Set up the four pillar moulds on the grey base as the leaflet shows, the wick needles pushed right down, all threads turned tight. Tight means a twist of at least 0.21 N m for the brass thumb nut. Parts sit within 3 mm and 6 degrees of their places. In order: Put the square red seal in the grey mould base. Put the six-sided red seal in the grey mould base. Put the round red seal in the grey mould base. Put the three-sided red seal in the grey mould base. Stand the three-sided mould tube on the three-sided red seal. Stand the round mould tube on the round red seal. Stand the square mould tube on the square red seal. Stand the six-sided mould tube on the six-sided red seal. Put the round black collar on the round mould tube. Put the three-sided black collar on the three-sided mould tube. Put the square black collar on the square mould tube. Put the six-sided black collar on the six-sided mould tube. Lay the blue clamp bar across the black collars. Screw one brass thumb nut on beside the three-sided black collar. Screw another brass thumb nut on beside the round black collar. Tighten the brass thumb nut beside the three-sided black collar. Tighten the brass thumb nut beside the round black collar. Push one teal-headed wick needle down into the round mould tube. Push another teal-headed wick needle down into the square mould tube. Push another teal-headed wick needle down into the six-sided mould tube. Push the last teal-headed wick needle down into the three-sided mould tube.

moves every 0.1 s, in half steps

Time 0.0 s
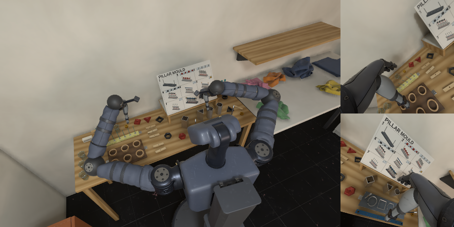C546 R540697458500600500475500597096t515488623i521606624m504606625r487607622l472604602e624673434 L422690433500600500525500403096t515512623i521394624m504394625r487393622l472396602e399688351

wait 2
Li501500500r500511501l500502501
Li502500500m501500500r500542494l502524507
Li502500500m502500500r502564467l506554496
Lr503552448l507562468
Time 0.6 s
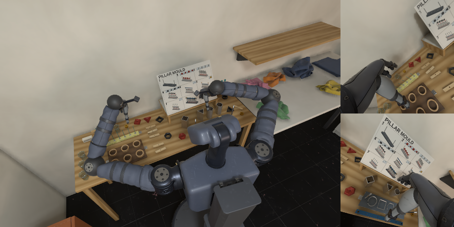C546 R540697458500600500475500597096t515488623i521606624m504606625r487607622l472604602e624673434 L423690433500600500525500403096t515512623i523395624m505394625r488436614l474422609e399688351

Lr502524453l504538454
Li501500500l502512463
Ll500499483
Lr500500498
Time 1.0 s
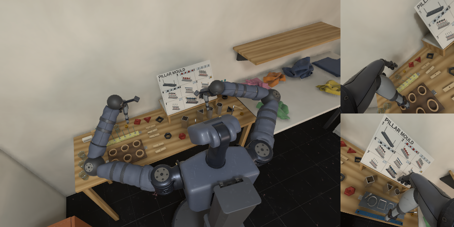C546 R540697458500600500475500597096t515488623i521606624m504606625r487607622l472604602e624673434 L423690433500600500525500403096t515512623i524395624m506394625r490460568l478461562e399688351

Lr500500498
Ri501500500r500489501l500498501 Lr500500499l501500499
Ri502500500m501500500r500458494l502476507
Rm502500500r502436467l506446496
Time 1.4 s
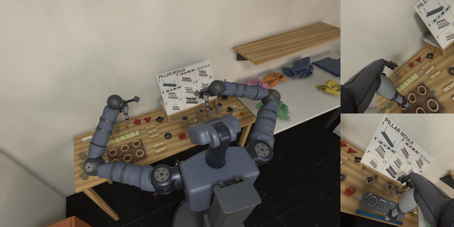C546 R540697458500600500475500597096t515488623i522605624m504606625r487578620l473590608e624673434 L422690433500600500525500403096t515512623i524395624m506394625r490460566l479461560e399688351

Rm502500500r503448447l507438468
Ri501500500r502475456l504462454
Rl502488462
Rl500500484
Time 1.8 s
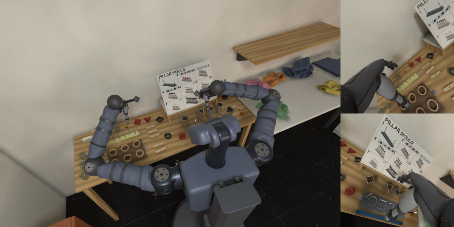C546 R540697458500600500475500597096t515488623i524605624m506606625r490539571l478539563e624673434 L422690433500600500525500403096t515512623i524395624m506394625r490460566l479461560e399688351

Rr500501495l501500495
R500496500 L500496500
R500488500e500488500 L500488500e500488500
R500476500l500500499e500474500 L500474500e500474500
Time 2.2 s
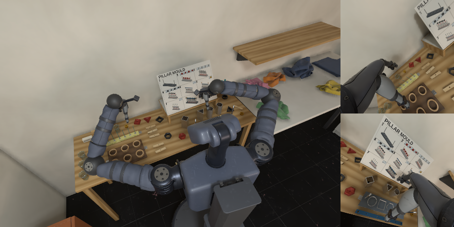C546 R540695458500600500475500597096t515488623i524605624m506606625r490540567l479539560e624672434 L422688433500600500525500403096t515512623i524395624m506394625r490460566l479461560e399687351

R501464498e500462500 L501464498e501462498
R501454498e500458500 L501454498e499458502
R500444500e498452499 L500446500e502454507
R500450500e498456499 L500450500e501456504
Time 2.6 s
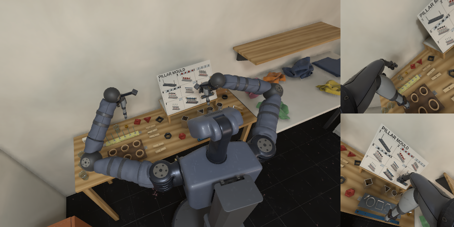C546 R540685458500600500475500597096t515488623i524605624m506606625r490540566l479539560e623663434 L422677433500600500525500403096t515512623i524395624m506394625r490460566l479461560e399678352

R500462500e500462500 L500462500e500462500
R500464500e500464500 L500464500e500464500
R500464500e500464500 L502464501e500464500
R500464500e500464500 L503464499e500464500
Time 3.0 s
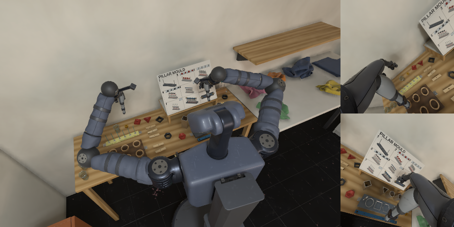C546 R540677458500600500475500597096t515488623i524605624m506606625r490540566l479539560e623654434 L423669433500600500525500403096t515512623i524395624m506394625r490460566l479461560e399669352

R500466500e500464500 L501464498e500464500
R500464500e500464500 L500464500e500464500
R500466500e502466501 L500466500e500464500
R500464500e502464501 L500464500e501462498
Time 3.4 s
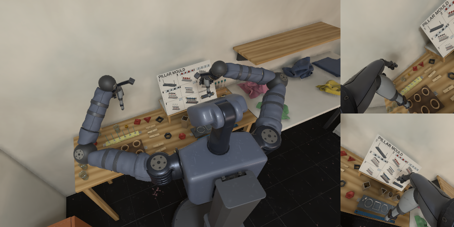C546 R539669458500600500475500597096t515488623i524605624m506606625r490540566l479539560e623646434 L423661433500600500525500403096t515512623i524395624m506394625r490460566l479461560e399661352

R500462500e502462501 L500462500e501462498
R503460499e500460500 L500460500e500460500
R501456498e500458500 L500458500e500458500
R500460500e500458500 L500460500e500458500
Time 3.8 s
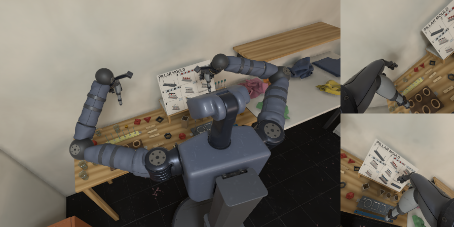C546 R540660457500600500475500597096t515488623i524605624m506606625r490540566l479539560e623638434 L422652433500600500525500403096t515512623i524395624m506394625r490460566l479461560e399653352

R500464500e502460501 L501462498e499460497
R500472500e502464501 L501470498e498462493
R500480500e502476501 L500482500e500474494
hold
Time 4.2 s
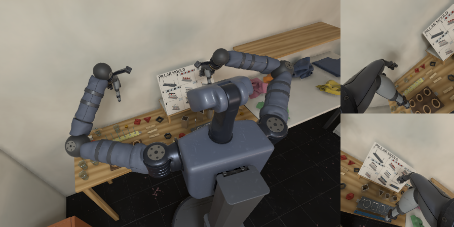C546 R540655457500600500475500597096t515488623i524605624m506606625r490540566l479539560e624630434 L423647433500600500525500403096t515512623i524395624m506394625r490460566l479461560e399645351

hold
hold
hold
hold
hold
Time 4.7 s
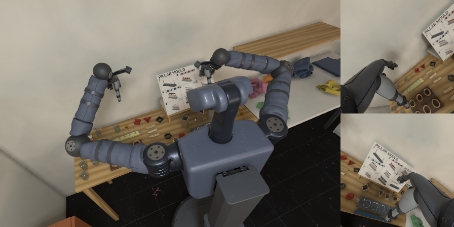C546 R540655458500600500475500597096t515488623i524605624m506606625r490540566l479539560e624630434 L422647433500600500525500403096t515512623i524395624m506394625r490460566l479461560e399645351

R497502497497500501500
R492506493494498506500
R485512484487498512500
R477516475481496519500
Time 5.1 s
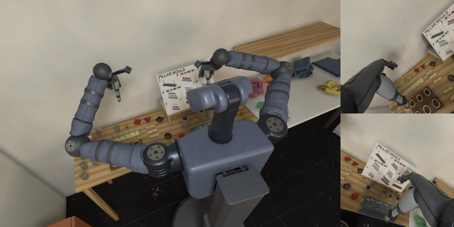C546 R538656456495600495474504596096t515488623i524605624m506606625r490540566l479539560e624632434 L422647433500600500525500403096t515512623i524395624m506394625r490460566l479461560e399645351

R470520466473496522500e506516500
R462518459466498528500e509516499
R456514450460498535500e511526500
R453506441452500540500e511534500 L500498500
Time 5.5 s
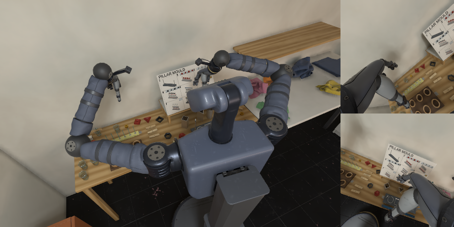C546 R529660446475593471469521593096t515488623i524605624m506606625r490540566l479539560e625636434 L422647433500600500525500403096t515512623i524395624m506394625r490460566l479461560e399645351

R453498436444502544500e511536498
R453482434435506545500e516540497
R455466435427510548500e512542496
R456446444420514550500e517544493
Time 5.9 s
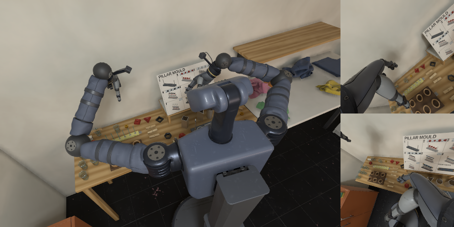C546 R517655430447557437461550577096t515488623i524605624m506606625r490540566l479539560e628645434 L423647433500600500525500403096t515512623i524395624m506394625r490460566l479461560e399645351

R464430457412518551500e520550490
R476416479403522550500e519552488
R488408504395524550500e521548484
R500404536390528548500e521550482
